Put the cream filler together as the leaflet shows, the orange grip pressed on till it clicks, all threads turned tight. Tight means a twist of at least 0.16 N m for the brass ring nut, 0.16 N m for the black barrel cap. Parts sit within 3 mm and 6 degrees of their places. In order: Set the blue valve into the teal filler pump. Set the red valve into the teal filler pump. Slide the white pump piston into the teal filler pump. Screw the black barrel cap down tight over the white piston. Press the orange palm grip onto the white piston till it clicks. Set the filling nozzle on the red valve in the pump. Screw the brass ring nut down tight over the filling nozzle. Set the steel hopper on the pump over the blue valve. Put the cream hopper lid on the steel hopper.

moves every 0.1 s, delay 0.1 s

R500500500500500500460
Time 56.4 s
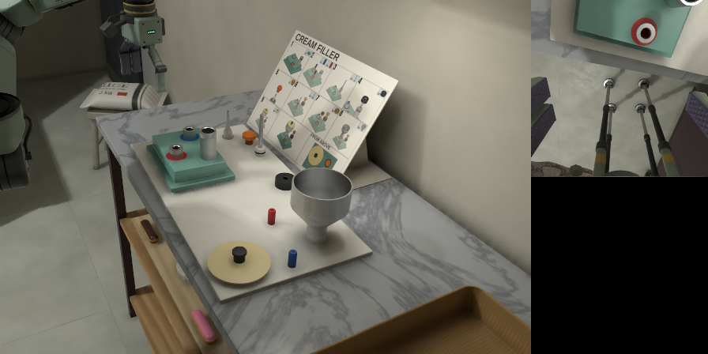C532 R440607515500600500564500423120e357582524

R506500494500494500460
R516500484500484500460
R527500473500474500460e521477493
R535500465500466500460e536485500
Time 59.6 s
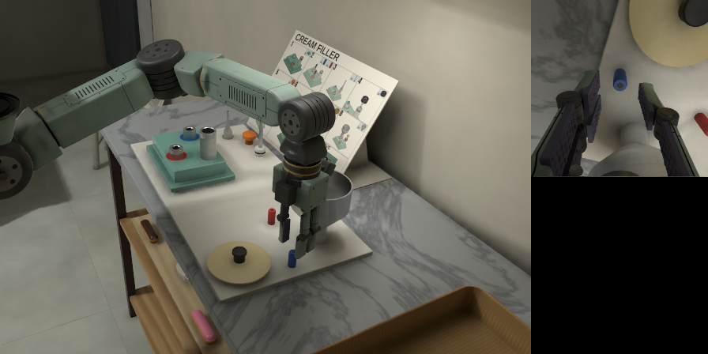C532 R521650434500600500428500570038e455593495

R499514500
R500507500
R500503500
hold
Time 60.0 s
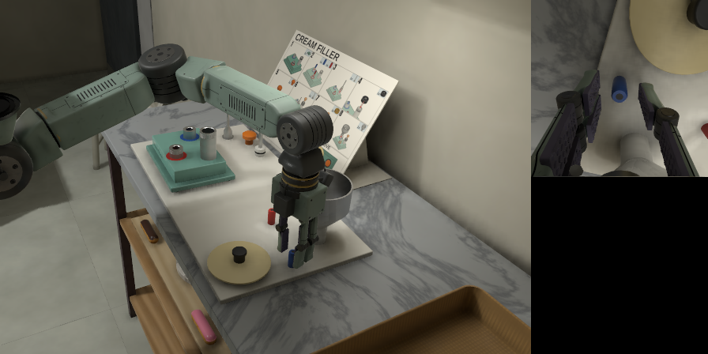C532 R521654434500600500428500570038e455595496

hold
R500499500500500500470
hold
hold
hold
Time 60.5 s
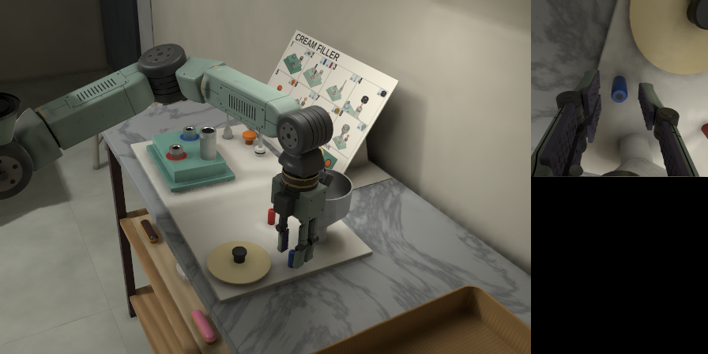C532 R521654434500600500428500570038e455595496

hold
hold
hold
hold
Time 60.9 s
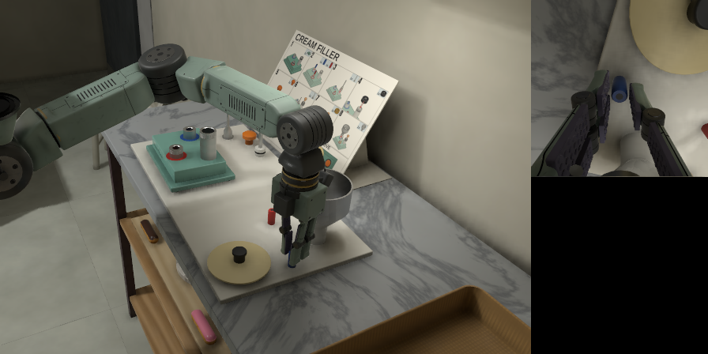C532 R521654434500600500428500570015e455595496

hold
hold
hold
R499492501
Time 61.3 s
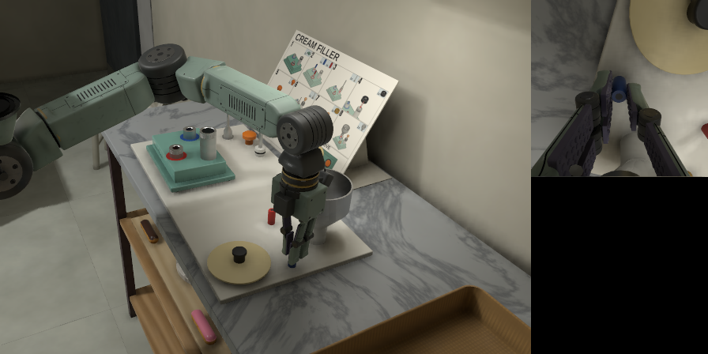C532 R521654434500600500428500570014e455595496

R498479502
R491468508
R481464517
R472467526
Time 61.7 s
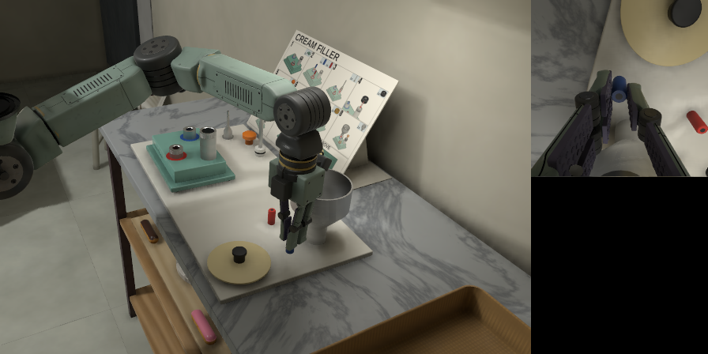C532 R517642437500600500428500570015e451589499

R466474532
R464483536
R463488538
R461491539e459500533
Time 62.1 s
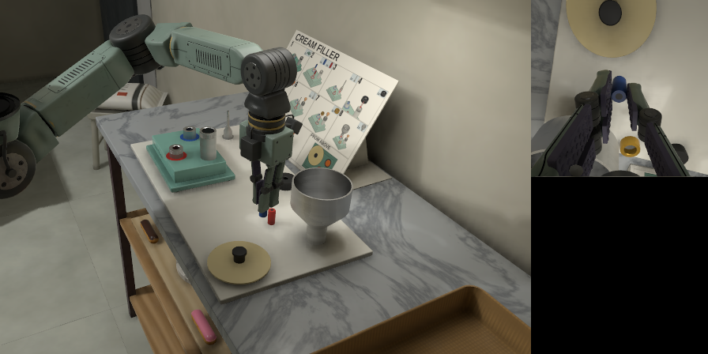C532 R502634452501600500428501570015e435584512

R462494539
R462496541
R464498541
R464499542
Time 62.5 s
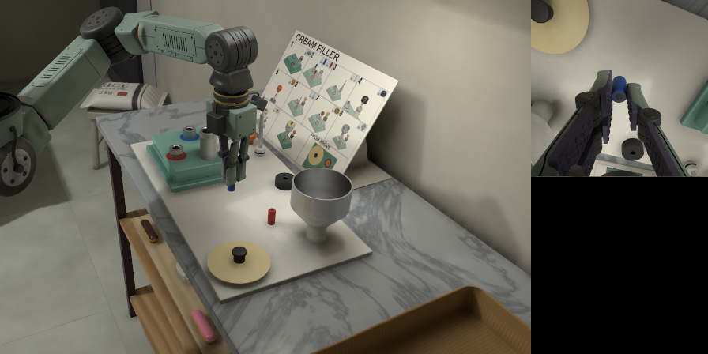C532 R486631468501600500428501570014e416585524

R465500543
R466500544e452514519
R468500544e453516516
R469501547e454515512
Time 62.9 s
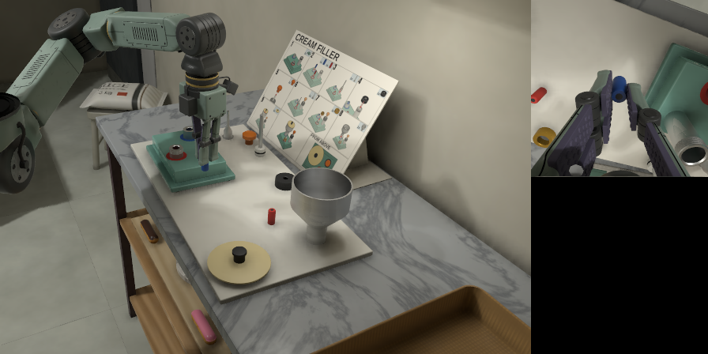C532 R471631486501600500428501570014e396591532

R471501547e454509507
R474500547e454499501
R477500549e459498498
R482500552e465501498
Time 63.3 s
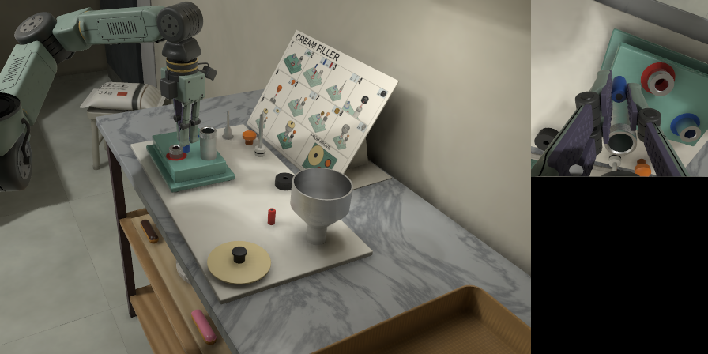C532 R460631506500600500428500570014e376592533

R487501553e472496495
R494500554e483495496
R502500553e495499499
R508502544e505504502
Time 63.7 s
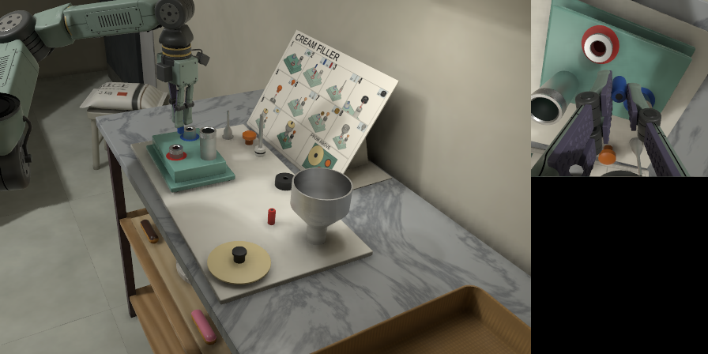C532 R457631528500600499428501570014e369592532

R510505531
R508505516
hold
hold
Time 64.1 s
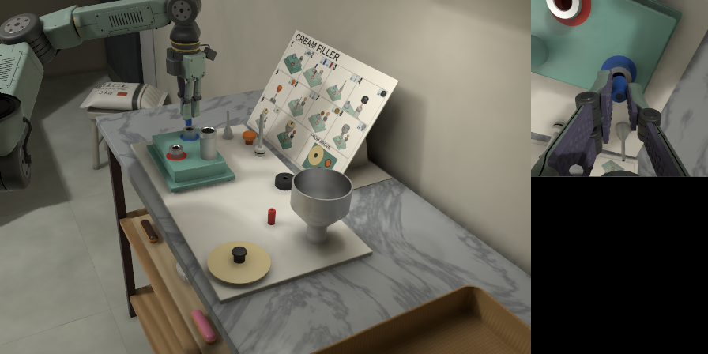C532 R459633537500600500428500570014e372594533

hold
R501500500
hold
R500504500
R499508499499500499500
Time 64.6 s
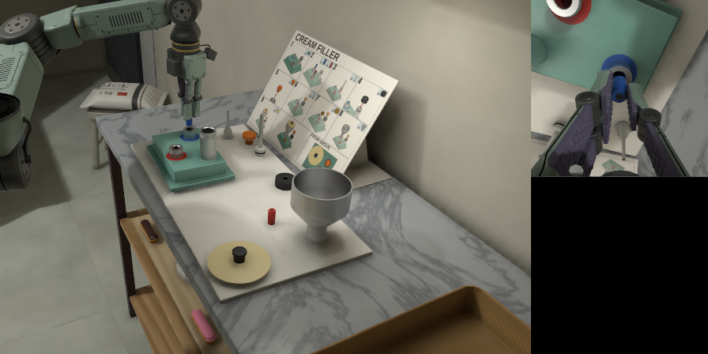C532 R459633537500600500428500570014e372594533

R499510499
R500510500
R500511500
R500514500
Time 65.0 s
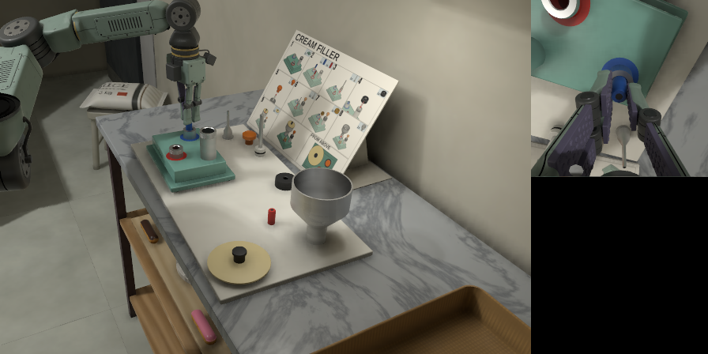C532 R459636537501600499428501570014e371596533

R500516500
R500517500
R500516500
R500514500
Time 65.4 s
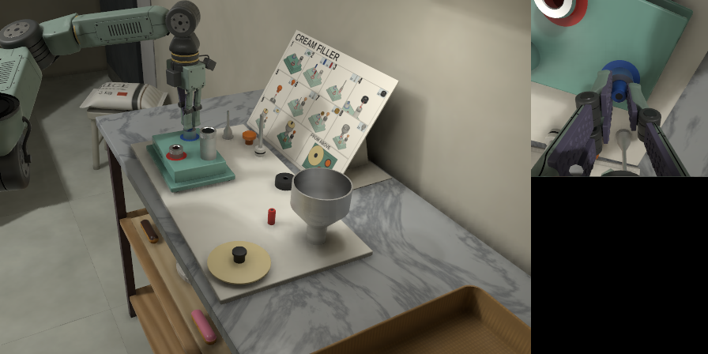C532 R459641537501600500428501570014e370598534

hold
hold
R499510500
R499511500
R499512500
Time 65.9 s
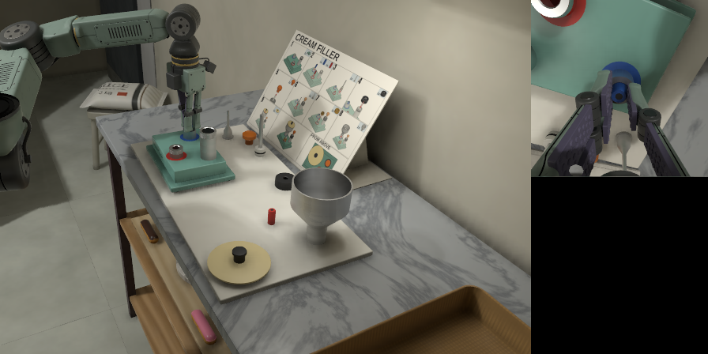C532 R459641537502600500428501570014e370598534

R499513500
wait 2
R499514499
R499515499
R499516499
R499517499
hold
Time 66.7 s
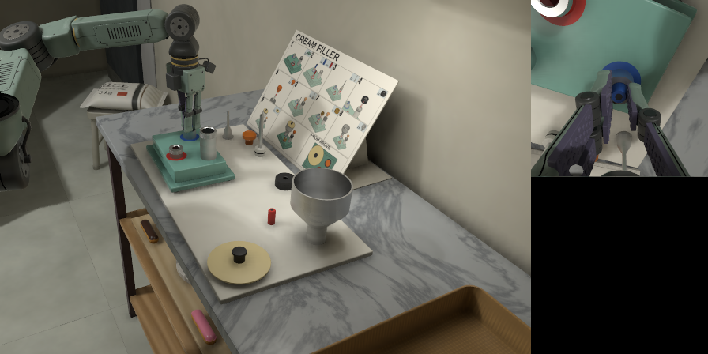C532 R459642537502600500428501570014e370598534

hold
R501502501500500500500
hold
hold
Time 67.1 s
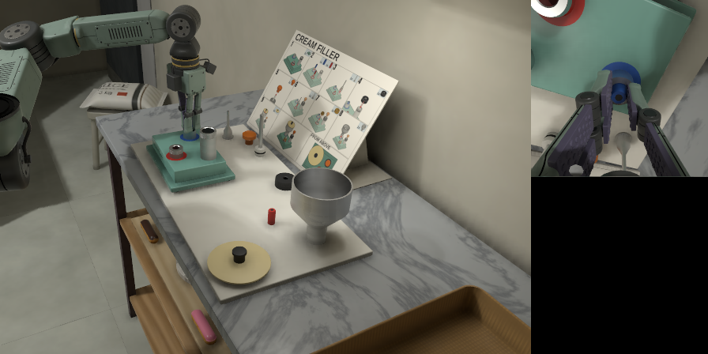C532 R459642537501600501428500570014e370598534

R501501501500500499500
hold
R501502501
R501503501
R501504501
R501505501
R501506501
R501507501
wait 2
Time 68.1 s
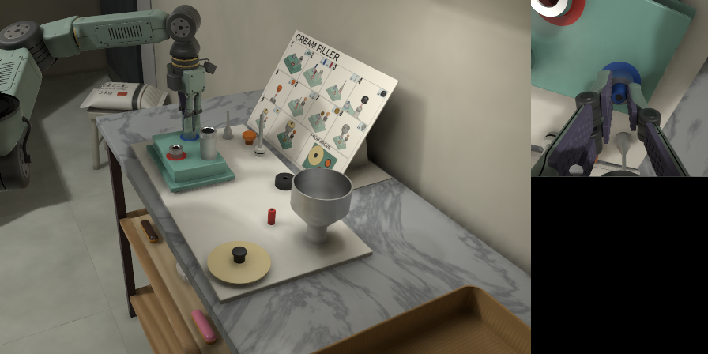C532 R459642537501600501428500570014e370598534

R501508501
R501509501
R501510501
R501512501
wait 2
R501507501499500499524
R501503501
R501502501
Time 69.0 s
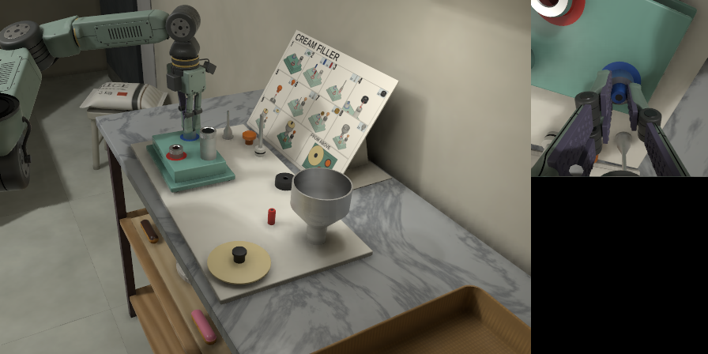C532 R460642537502600501428501570020e370598534

R500499501500501500500
R500488500500505500500
R502473497500510500500
R509463487500514499500
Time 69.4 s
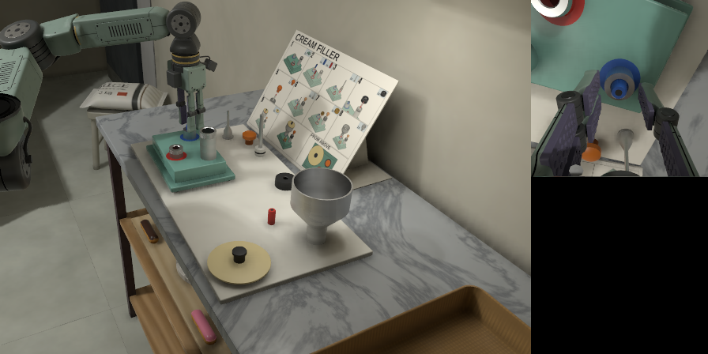C532 R460636537502600500433501575038e371596533

R516462476500517500500
R524470466500519500500
R529478458500519500500
R532488454500519500500
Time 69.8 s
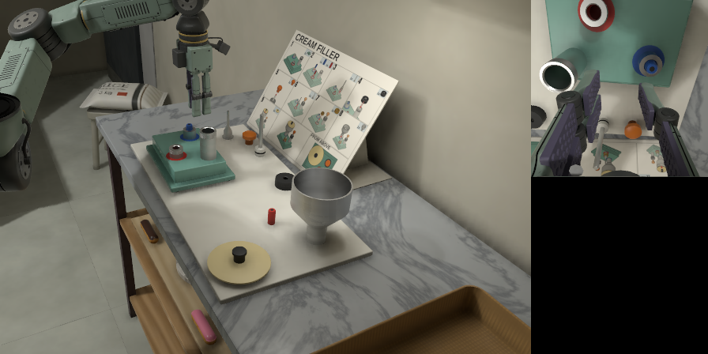C532 R469623524502600500455501589038e382589532

R532494454500519500500
R532497453500519500500
R531499454500519500500
R533501453500519500500e545501491
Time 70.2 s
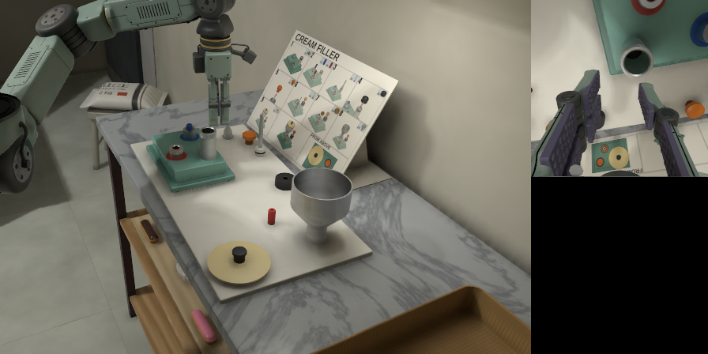C532 R483621504502600500482500598038e399586529

R533504453500519500500
R532507454500519500500
R532510454500519500500
R531516457500519499500
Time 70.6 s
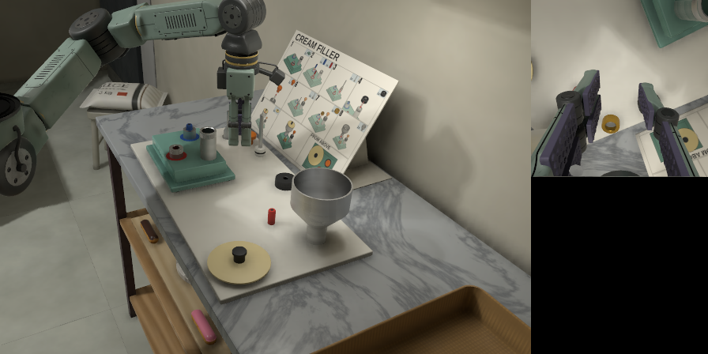C532 R497624485501600500510500600038e419587524

R529523459500519499500
R525533464500519500500
R520540472500518500500
R512539483500515499500
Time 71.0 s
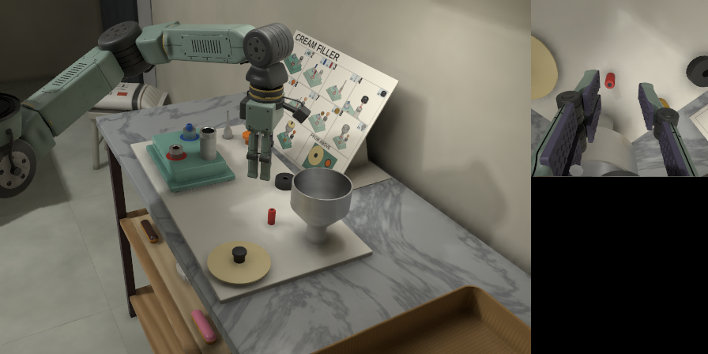C532 R508636470500600500536500593038e433593518

R504531493499511499500
R500517499499506499500
R500505501
hold
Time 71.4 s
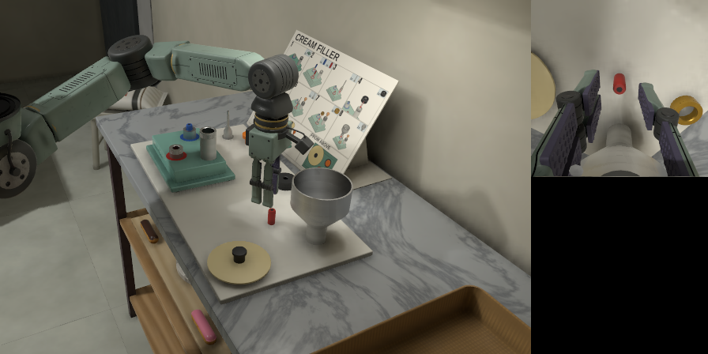C532 R509645468501600499546500589038e434598519

R500500500500500500500
R501501500
R505507498
R509513496
R507516497
